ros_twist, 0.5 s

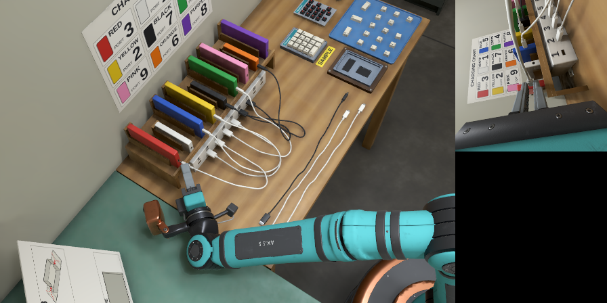R 817 87 110, 74 -68 0, 0 0 -100, 11. Camera 380 472 1199, 30 -39 -87, -86 -51 -6

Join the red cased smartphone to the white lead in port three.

twist: {linear: {x: 0.012, y: 0.001, z: -0.001}, angular: {x: -0.01, y: -0.01, z: -0.16}}
gripper: {position: 0.000}
